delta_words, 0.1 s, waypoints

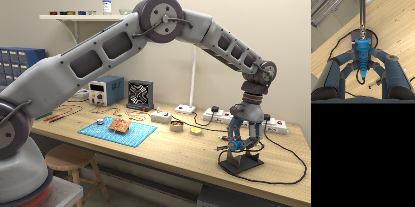R 307 357 680, -10 99 -6, -52 0 85, 16, tips 19 -15 147, 18 16 146, -18 16 146, -18 -15 146. Base. Camera 441, 1 31 95, 100 -3 0

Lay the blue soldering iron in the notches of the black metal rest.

R right 8 up 2 near 5 close 14t500518492i500474488m500475488r500523489 B500501500
